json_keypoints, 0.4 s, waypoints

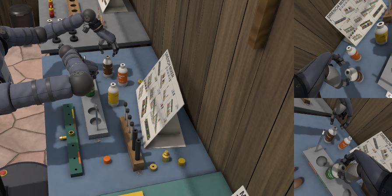R 473 111 132, 0 0 -100, 94 34 0, 16, tips 15 29 124, 24 61 126, 6 59 125, -10 42 56, -22 42 51. L 608 293 154, 0 0 -100, -87 49 0, 49, tips 15 -15 125, 24 -79 126, 6 -79 125, -10 -40 66, -22 -39 60. Base. Camera 315 -1221 1129, 26 72 -64, 96 -29 5
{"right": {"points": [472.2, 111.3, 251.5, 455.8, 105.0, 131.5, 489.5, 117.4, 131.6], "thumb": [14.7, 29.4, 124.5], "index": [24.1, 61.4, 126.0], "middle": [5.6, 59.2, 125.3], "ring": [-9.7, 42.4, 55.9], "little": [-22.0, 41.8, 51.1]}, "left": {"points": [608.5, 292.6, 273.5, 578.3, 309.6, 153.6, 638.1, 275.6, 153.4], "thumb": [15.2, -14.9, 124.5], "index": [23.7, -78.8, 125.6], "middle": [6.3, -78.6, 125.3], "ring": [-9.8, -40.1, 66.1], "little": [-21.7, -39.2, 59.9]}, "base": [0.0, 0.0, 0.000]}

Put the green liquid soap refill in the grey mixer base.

{"right": {"points": [472.2, 111.3, 251.5, 462.8, 107.5, 131.5, 482.6, 114.7, 131.5], "thumb": [17.4, 53.1, 116.6], "index": [21.1, 46.4, 120.0], "middle": [5.4, 49.9, 121.1], "ring": [-10.7, 43.4, 55.9], "little": [-21.4, 41.1, 51.4]}, "left": {"points": [607.6, 293.5, 254.5, 582.1, 307.9, 134.6, 632.5, 279.2, 134.4], "thumb": [15.2, -19.9, 124.5], "index": [23.7, -72.1, 125.6], "middle": [6.3, -73.6, 125.3], "ring": [-9.8, -40.1, 66.4], "little": [-21.0, -39.1, 59.8]}}
